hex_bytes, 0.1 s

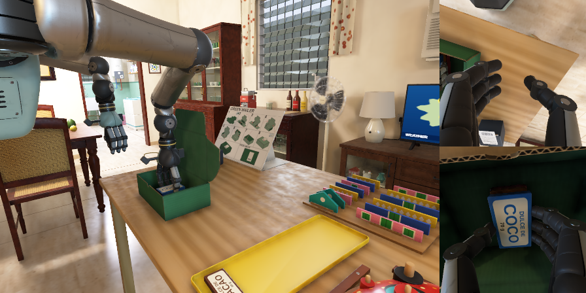R -186 360 848, 1 100 0, -57 0 82, 49, tips 0 -33 145, 23 33 146, 0 34 146, -23 34 147. L -425 242 973, 8 100 -5, -74 9 66, 34, tips 0 26 145, 23 -25 147, 0 -25 147, -23 -25 147. Base. Camera 411, -1 25 97, 100 4 0

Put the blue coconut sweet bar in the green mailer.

800800800800800800B7E8006CF86680089D82280089F8228008A981E800800800800800800BC6800800800800800800800800800800800800800800800
